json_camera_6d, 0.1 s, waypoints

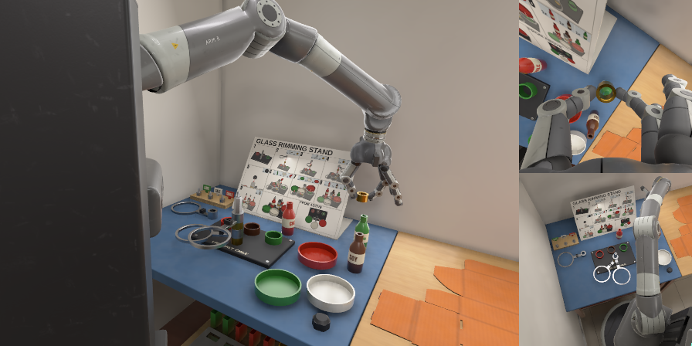R 316 62 987, -3 89 45, 100 6 -6, 30, tips 0 -27 176, 30 102 173, 0 26 178, -30 100 175. Base. Camera 499, 5 -96 -29
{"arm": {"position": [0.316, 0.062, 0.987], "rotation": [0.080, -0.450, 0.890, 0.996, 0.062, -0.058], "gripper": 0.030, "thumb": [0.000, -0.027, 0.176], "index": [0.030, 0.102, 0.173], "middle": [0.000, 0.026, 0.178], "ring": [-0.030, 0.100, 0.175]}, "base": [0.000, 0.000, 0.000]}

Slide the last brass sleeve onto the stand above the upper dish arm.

{"arm": {"position": [0.266, 0.054, 0.978], "rotation": [-0.146, -0.455, 0.879, 0.986, 0.002, 0.165], "gripper": 0.015, "thumb": [0.000, -0.019, 0.173], "index": [0.030, 0.097, 0.176], "middle": [0.000, 0.013, 0.174], "ring": [-0.030, 0.099, 0.175]}, "base": [0.001, 0.000, -0.001]}
